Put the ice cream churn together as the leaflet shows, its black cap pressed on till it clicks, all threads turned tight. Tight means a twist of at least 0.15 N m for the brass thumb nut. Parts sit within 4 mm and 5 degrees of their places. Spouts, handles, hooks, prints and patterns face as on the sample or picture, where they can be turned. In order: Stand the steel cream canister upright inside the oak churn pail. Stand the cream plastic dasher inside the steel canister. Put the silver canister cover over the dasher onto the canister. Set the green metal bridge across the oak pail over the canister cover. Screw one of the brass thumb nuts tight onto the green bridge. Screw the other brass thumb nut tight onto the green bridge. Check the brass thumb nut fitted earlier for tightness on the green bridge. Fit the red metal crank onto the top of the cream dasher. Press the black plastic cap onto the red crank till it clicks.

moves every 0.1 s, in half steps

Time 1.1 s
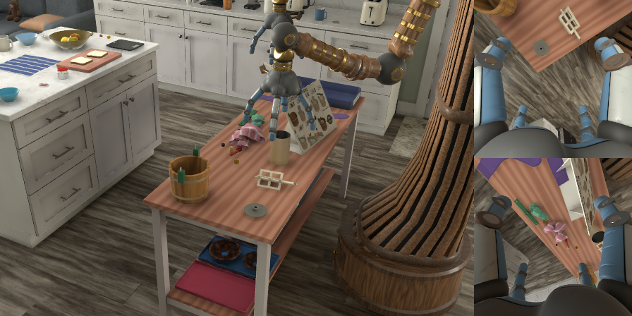C530 R541673784500600500475500403195t500390679i609500679m500609679r391500679e630610838 L533679625500600500525500597195t500610679i610500679m500390679r390500679e627643656

R502498500 L502498500
B501502501
B504509504
B508518507
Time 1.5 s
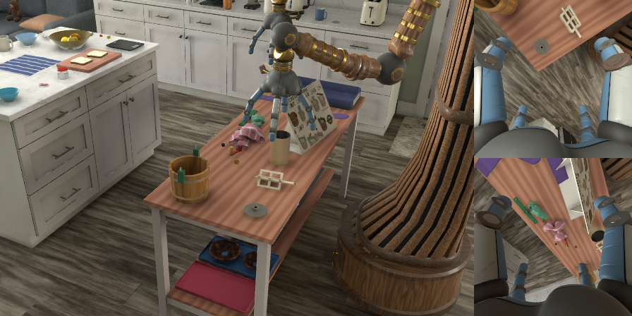C530 R540673782500600499476499403195t500390679i609500679m500609679r391500679e628610836 L533678624500600500524500597195t500610679i610500679m500390679r390500679e626643655

R500500496 B512528511
B515536515
B519544518
B521550520
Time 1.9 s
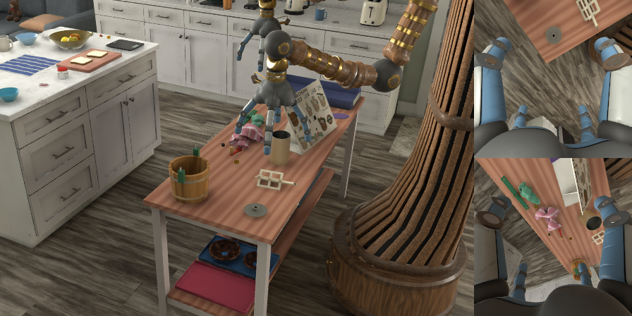C530 R524673758500600500481500402195t500390679i609500679m500609679r391500679e613610820 L526679600500600500519500598195t500610679i610500679m500390679r390500679e619643639

B523554522
B524558524
B525561525
B525562526
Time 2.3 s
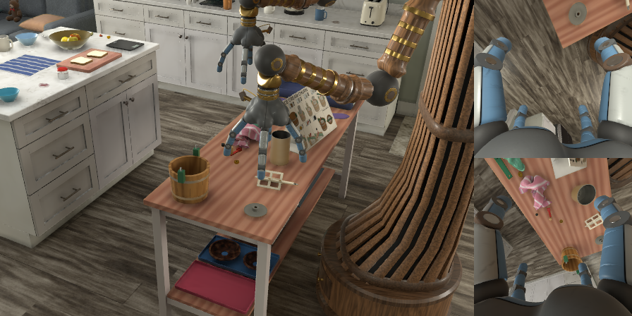C530 R505673723500600500488500401195t500390679i609500679m500609679r391500679e590610792 L518679565500600500512500599195t500610679i610500679m500390679r390500679e608643611

B526561526
B525560526
B524558524
B522553522
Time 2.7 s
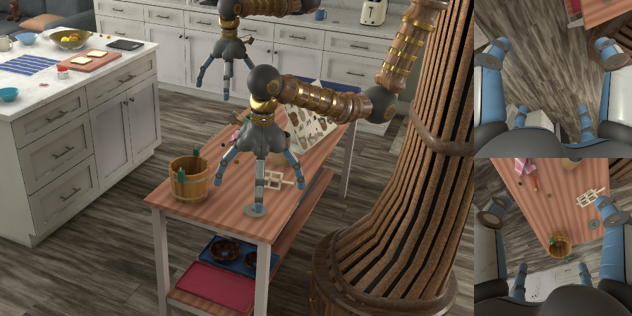C530 R489673685500600500495500400195t500390679i609500679m500609679r391500679e567610760 L514679528500600500504500600195t500610679i610500679m500390679r390500679e600643582

B520547519
B518541517
B515534514
B511525511
